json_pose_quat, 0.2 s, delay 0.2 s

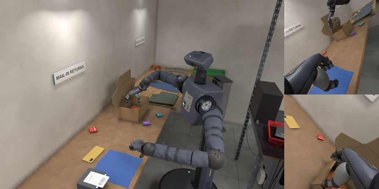R 460 -274 997, 3 -1 -100, 98 -19 3, 72, tips 15 4 125, 21 90 125, 4 91 125, -13 89 122, -27 87 110. L 489 211 905, 10 -32 -94, -28 90 -34, 42, tips 15 -18 125, 21 -75 126, 4 -75 125, -12 -76 122, -28 -77 109. Base. Camera 665 1194 1742, -17 -90 -41, -98 17 3
{"right": {"position": [0.460, -0.274, 0.997], "rotation": [0.011, 0.771, 0.636, 0.009], "gripper": 0.072, "thumb": [0.015, 0.004, 0.125], "index": [0.021, 0.090, 0.125], "middle": [0.004, 0.091, 0.125], "ring": [-0.013, 0.089, 0.122], "little": [-0.027, 0.087, 0.110]}, "left": {"position": [0.489, 0.211, 0.905], "rotation": [0.025, -0.146, 0.974, -0.169], "gripper": 0.042, "thumb": [0.015, -0.018, 0.125], "index": [0.021, -0.075, 0.126], "middle": [0.004, -0.075, 0.125], "ring": [-0.012, -0.076, 0.122], "little": [-0.028, -0.077, 0.109]}, "base": [0.000, 0.000, 0.000]}

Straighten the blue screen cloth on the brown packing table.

{"right": {"position": [0.472, -0.199, 0.995], "rotation": [0.011, 0.767, 0.642, 0.008], "gripper": 0.054, "thumb": [0.015, 0.013, 0.125], "index": [0.021, 0.081, 0.125], "middle": [0.004, 0.083, 0.125], "ring": [-0.013, 0.082, 0.122], "little": [-0.027, 0.086, 0.109]}, "left": {"position": [0.528, 0.233, 0.930], "rotation": [0.019, -0.180, 0.975, -0.125], "gripper": 0.040, "thumb": [0.015, -0.019, 0.125], "ring": [-0.012, -0.075, 0.122], "little": [-0.028, -0.078, 0.109]}}
